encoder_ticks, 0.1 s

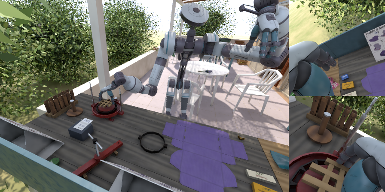R joints 28 12 36 107 -32 -102 56, 493 -685 124, 11 -3 -99, -25 -97 0, 108, tips 21 -6 153, 30 122 154, 6 123 154. L joints 102 42 -48 103 65 -109 47, 693 202 634, 0 0 -100, -100 0 0, 119, tips 21 14 152, 30 -130 154, 6 -130 154. Torso joints 540. Base. Camera 1426 -255 743, -86 -9 -49, -13 99 4
2371,2179,2460,3264,1687,892,2680,108,21,-6,153,30,122,154,6,123,154,3205,2522,1504,3223,2785,811,2581,119,21,14,152,30,-130,154,6,-130,154,540,0,0,2048

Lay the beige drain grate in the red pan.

2364,2173,2463,3256,1687,908,2689,94,21,18,155,30,106,156,6,115,155,3206,2522,1504,3224,2786,811,2581,119,21,14,152,30,-130,154,6,-130,154,540,0,0,2048
